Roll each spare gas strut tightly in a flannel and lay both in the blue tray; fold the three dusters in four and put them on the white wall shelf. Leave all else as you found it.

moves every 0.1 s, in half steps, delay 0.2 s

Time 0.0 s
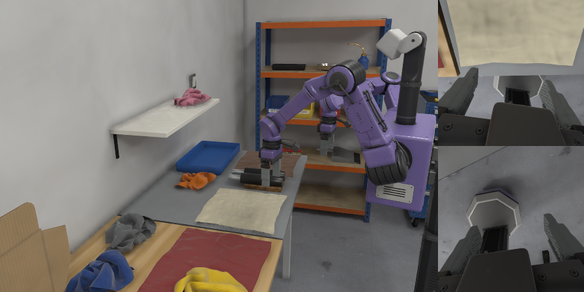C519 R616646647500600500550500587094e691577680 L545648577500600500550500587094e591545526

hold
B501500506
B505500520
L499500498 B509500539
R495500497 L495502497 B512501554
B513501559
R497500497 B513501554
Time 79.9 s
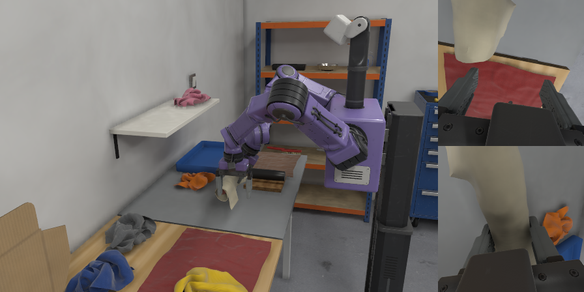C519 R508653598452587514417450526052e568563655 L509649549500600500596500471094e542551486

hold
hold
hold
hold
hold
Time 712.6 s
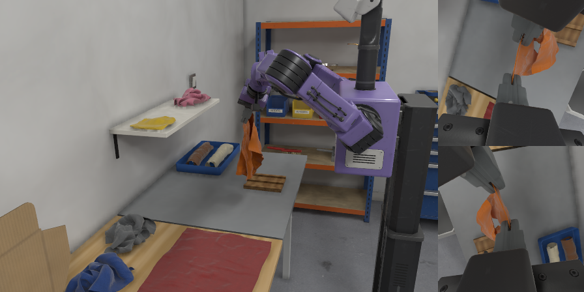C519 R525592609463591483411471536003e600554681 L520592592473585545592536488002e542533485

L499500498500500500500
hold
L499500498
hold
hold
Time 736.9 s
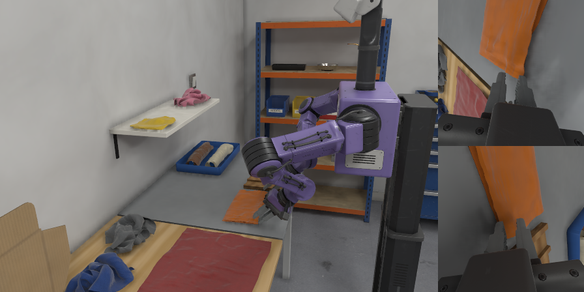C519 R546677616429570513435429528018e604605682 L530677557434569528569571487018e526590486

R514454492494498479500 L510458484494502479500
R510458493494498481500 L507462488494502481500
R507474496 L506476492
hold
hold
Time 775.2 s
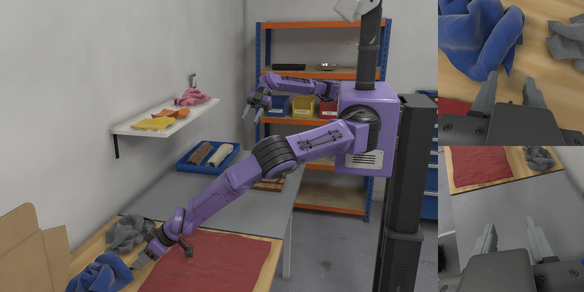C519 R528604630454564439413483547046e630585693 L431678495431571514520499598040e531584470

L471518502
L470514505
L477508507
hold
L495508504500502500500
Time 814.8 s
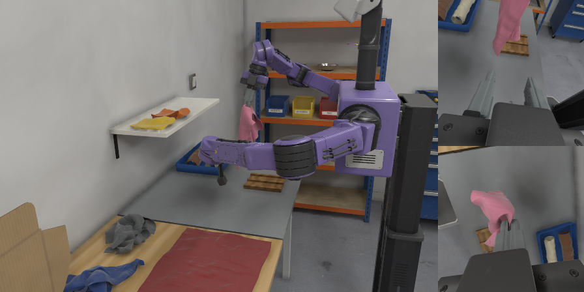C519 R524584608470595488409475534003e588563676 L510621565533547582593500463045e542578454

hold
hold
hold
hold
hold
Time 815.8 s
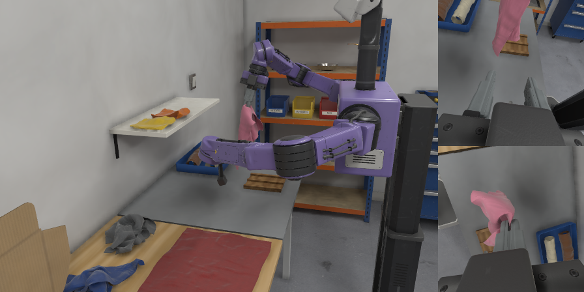C519 R524584608470595488409475534003e588563676 L510621565533547582593500463045e542578454

hold
hold
hold
hold
hold
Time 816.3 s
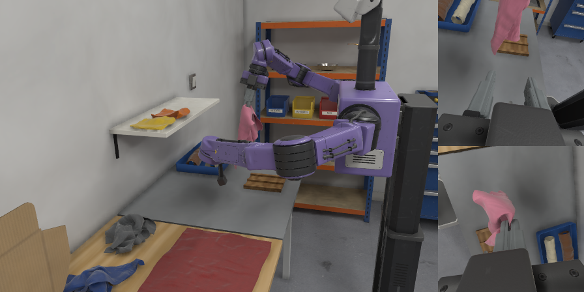C519 R524584608470595488409475534003e588563676 L510621565533547582593500463045e542578454

hold
hold
hold
hold
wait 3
R500496500500486500500 L502510508508500498500
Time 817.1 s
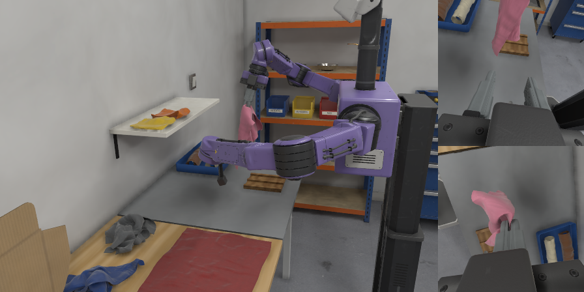C519 R524584608470595488409475534003e588563676 L510621565533547582593500463045e542578454

R499492498500474500500 L504520513515498495500
R499490498500464500500 L508528519521496494500
R499490498500460500500 L508528520523496493500
R501490498500458500500e494520500 L508530520522496491500
R501490498500460500500 L508528520522496491500
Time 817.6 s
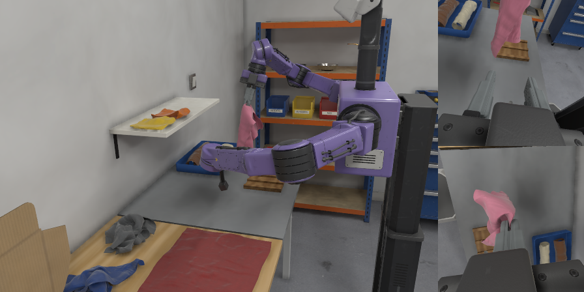C519 R523583608472595484405475520003e587564676 L511625567533539586593500464045e541581454

R501490498500460500500 L508528520522494491500
R499490498501460502500 L508526519523494493500
R499490498500462500500 L508524519521496494500
R500490500500464500500 L507522517519496494500
R500492500500466500500 L507518515517498495500
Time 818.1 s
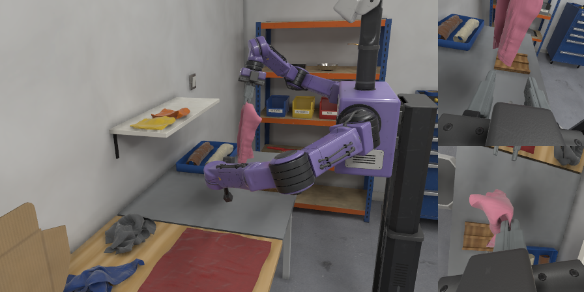C519 R523581607477594476404475492003e586567676 L513631571532523592594500467045e541588456

R500494500500466500500e490516495 L507516515517498495500
R502494499500466500500 L507514515515498495500
R500494500500466500500 L504514513515496495500
R500494500500466500500 L506514513515496493500
R500494500500468500500 L506514513517498495500
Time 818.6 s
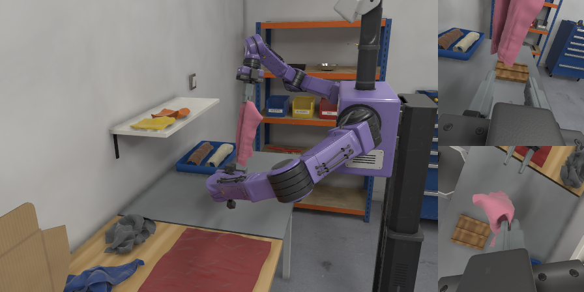C519 R524579607484594471409475468003e584569675 L514634574531510594595501469045e540595458

R502494499500468500500 L506514513517498495500
R502494499500468500500 L506514513515498495500
L503510510
R500498500501488502500 L502506506506498498500
L501502502
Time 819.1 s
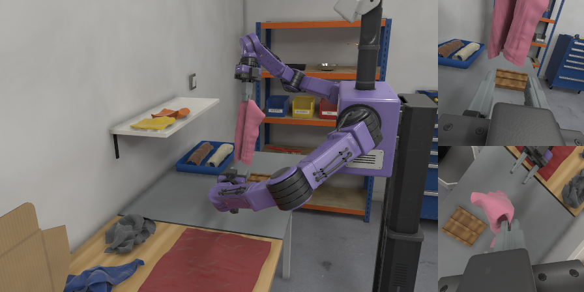C519 R524578607491594468419475447003e582569673 L515637577530498595595500470045e540601461

hold
hold
hold
hold
hold
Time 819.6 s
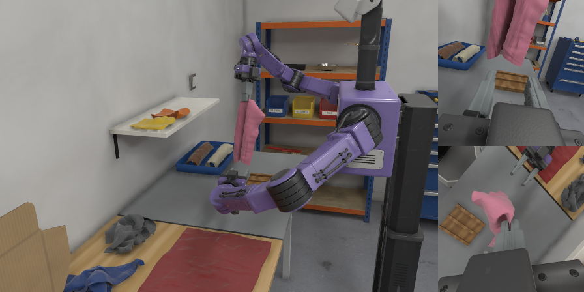C519 R524578607492594468421474445003e582569672 L515638578529496596596501471045e540603462

hold
hold
hold
hold
hold
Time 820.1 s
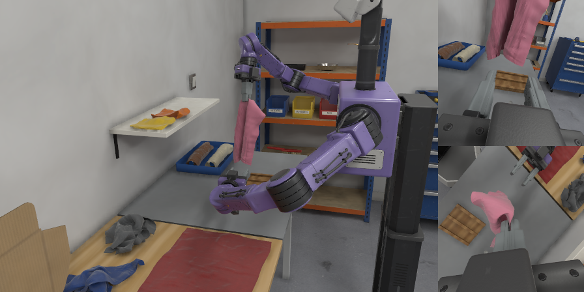C519 R524578607492594468421474445003e582569673 L515638577529496596596501471045e540603462

hold
hold
hold
hold
hold
hold
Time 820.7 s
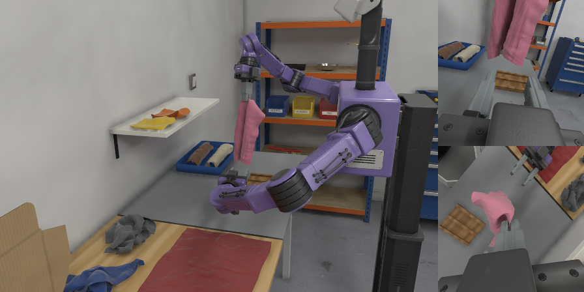C519 R524578607492594468421474445003e582569673 L515638577529496596596501471045e540603462

hold
hold
hold
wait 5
R500500500500512500500 L502500501500494500500
R500500500500526500500e509500508 L506500505502486499500
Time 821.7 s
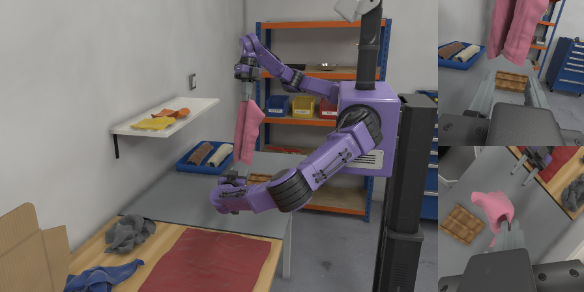C519 R524578607492594468421474445003e582569673 L515638577529496596596501471045e540603462

R500500500500538500500 L506500506502480499500
R502498499500540500500 L508500506502476499500
R502498499500542500500 L507498504502476499500
R500498500500542500500e511492507 L506500505504476499500
R501500502500542500500 L506500505504476499500
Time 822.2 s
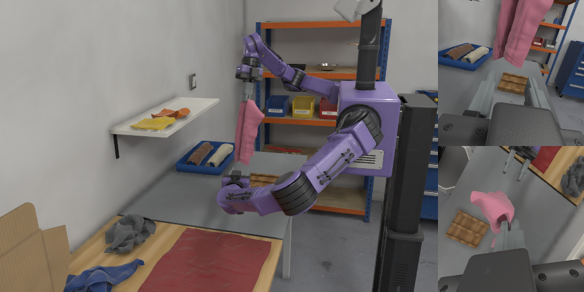C519 R524578607485595471411475462003e583569674 L516638579518495598598501482045e543604459

R500500500498540501500 L506500506504476499500
R500500500498540501500 L506500506502478499500
R500498500500538500500 L507500508502478499500
R500500500500536500500 L507498508502480499500
R500498500500536500500 L507498508502480499500
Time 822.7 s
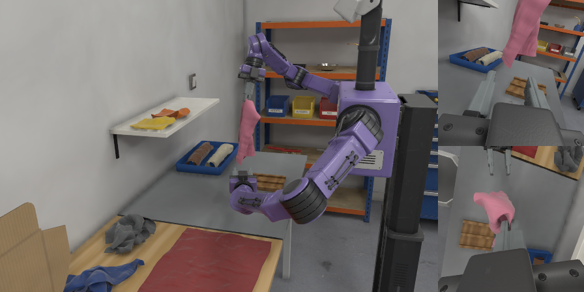C519 R524578607477594476404474490003e585566675 L517638580501493600600500499045e548607455

R500500500500536500500e504488501 L505500509502482499500
R500498500500536500500 L505500509500482500500
R500500500500536500500 L507500510502482499500e537540497
R500500500500536500500 L507500508502480499500e544546499
R502500499500536500500 L507500508502480501500e551552501
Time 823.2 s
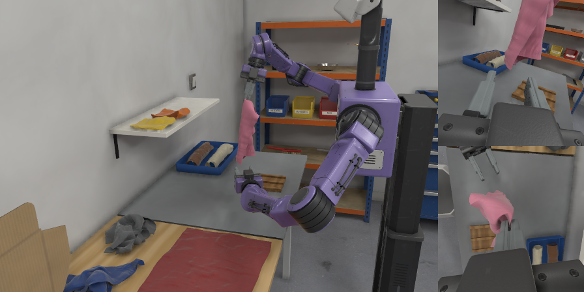C519 R523578607472594483405474516003e587563675 L519638582487492599599500513045e553612454

R502500499500534500500 L506500506501482502500e549550502
R502500499500524500500 L503500503500486500500e537536504
R501500502
hold
hold
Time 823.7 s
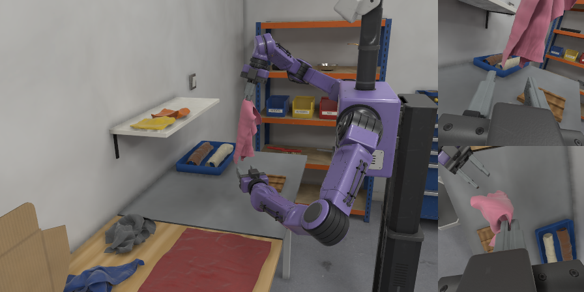C519 R524578607469594490411474537003e588559675 L520638583475491596597500525045e562622454

hold
hold
hold
hold
hold
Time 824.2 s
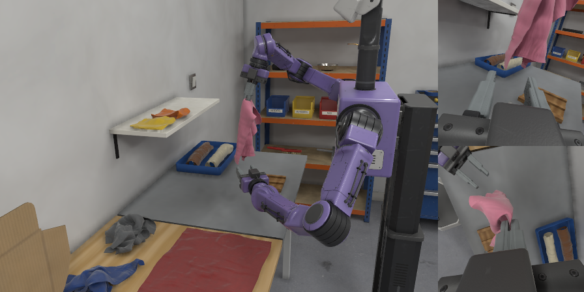C519 R524578608469594490411474538003e588558675 L520638583474491596597500526045e563622454

hold
hold
hold
hold
hold
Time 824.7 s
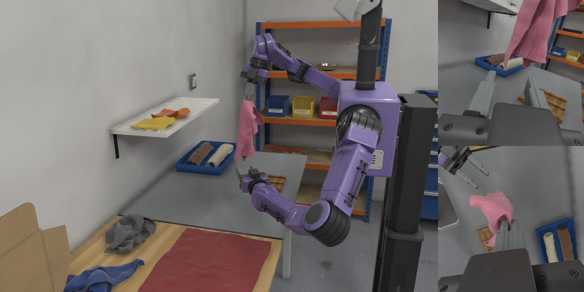C519 R524578608469594490411474538003e588558675 L520638583474491596597500526045e563622454

hold
hold
hold
hold
hold
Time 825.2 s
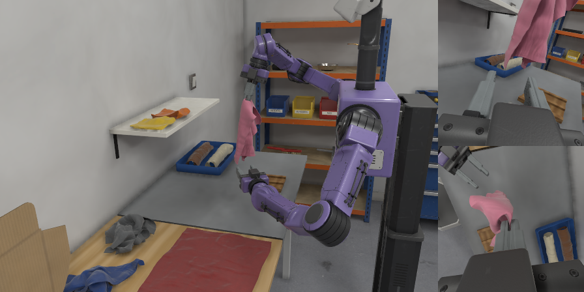C519 R524578608469594490411474538003e588558675 L520638583474491596597500526045e563622454

hold
hold
hold
hold
hold
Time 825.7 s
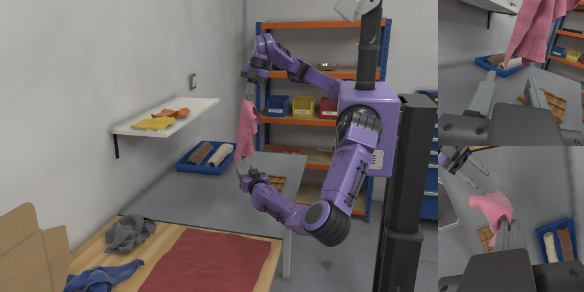C519 R524578608469594490411474538003e588558675 L520638583474491596597500526045e563622454

hold
hold
hold
hold
hold
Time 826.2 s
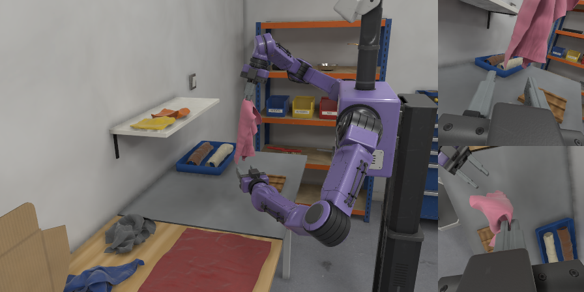C519 R524578608469594490411474538003e588558675 L520638583474491596597500526045e563622454

hold
L493498512500506500500
L485494526500514500497e460490520
L479492536500518500500e442482530
L476492539500520500500e437476534
L476492539498520501500e438472536
L478490538498520501497e443474538
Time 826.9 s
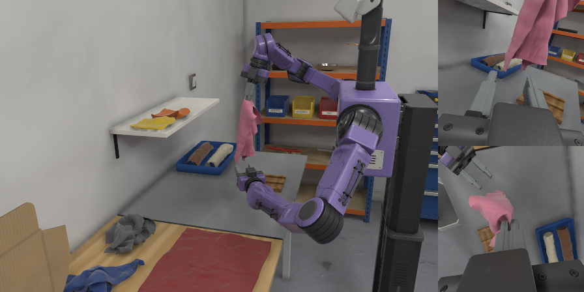C519 R524578607469594490411474538003e588558675 L518637586480491597598500520042e558621457

L484492538e457484536
L491494538500508500500
L495496539
L497496539500500500497
L497496539
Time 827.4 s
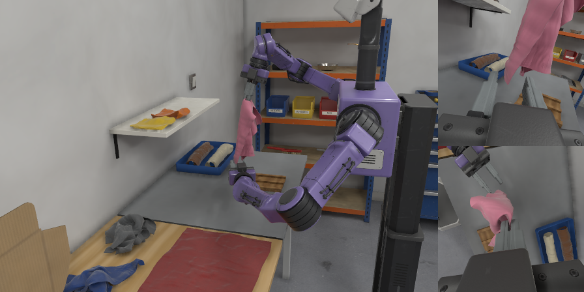C519 R524578608469594490411474538003e588558675 L514635595491491599600500509039e547617465

L498496536
L497498526
hold
hold
L500498500500500500493
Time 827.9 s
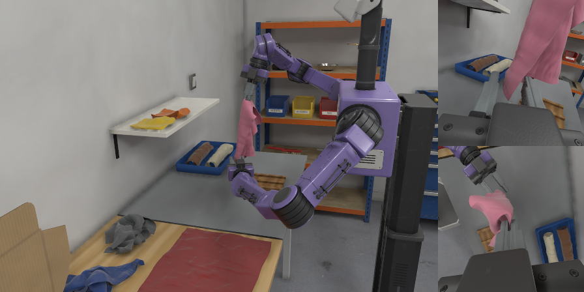C519 R524578608469594490411474538003e588558675 L513635602492491599600500508036e544619471

hold
hold
hold
hold
L500500500500500500493
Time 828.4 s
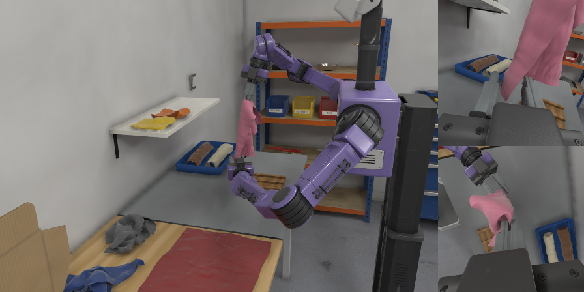C519 R524578608469594490411474538003e588558675 L513634603492491599600500508036e544619471

hold
L500500500500500500493
hold
hold
L502500499500500500495
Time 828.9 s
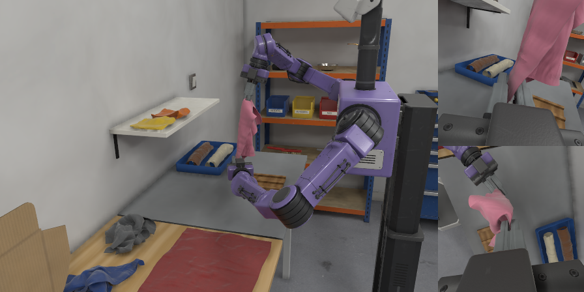C519 R524578608469594490411474538003e588558675 L513635603492491599600500508015e544619471

hold
L500500500500500500497
L500500500
L500500500500500500497
hold
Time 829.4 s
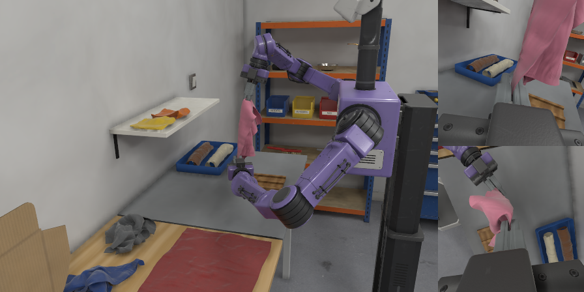C519 R524578608469594490411474538003e588558675 L513635603492491599600500508006e544619471

hold
hold
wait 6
L500490485490504501500
R501502502 L498478473477508501500
R501504504 L497470461469512501500
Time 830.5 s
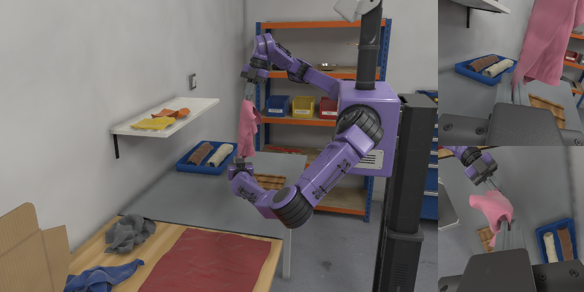C519 R524578608469594490411474538003e588558675 L513635603492491599600500508006e544619471

R501506504 L495468456466512500500
R502506506 L497466455466512500500
R502506506 L497464455465512500500
R504506507498500501500 L498460459463510503500
R504508507494498502500 L496456459462506505500
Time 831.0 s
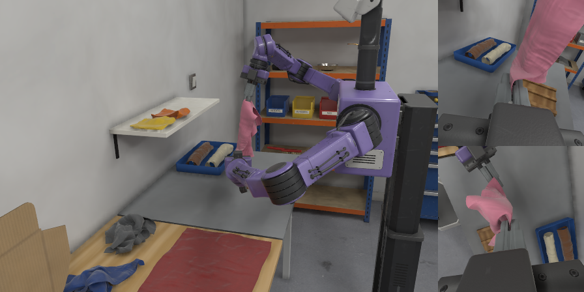C519 R524579608469594490411474538003e588559675 L513628595499512599600501501006e537599464

R506510506492498502500 L497452461461502508500
R505512509492496502500 L497450463461502510500
R505510509494496502500 L497448463459502510500
R505510509494496502500 L497448463459502510500
R504512507494498502500 L495446462459502510500
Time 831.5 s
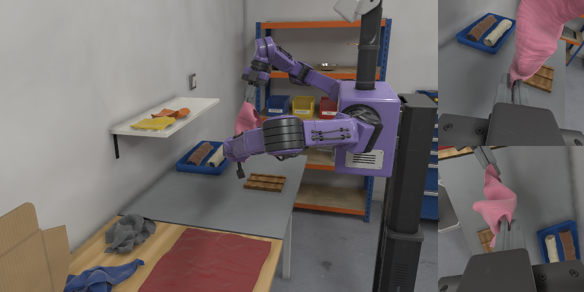C519 R525581610468594486411475537003e590562678 L512619587502538593600505496006e536568463

R504512507492498502500 L497448461459502510500
R504512507492498502500 L497446463459502510500
R507512508492496502500 L498448467459502510500
R505512509492498502500 L500448473462502512500
R504514507492498502500 L502450480462502514500
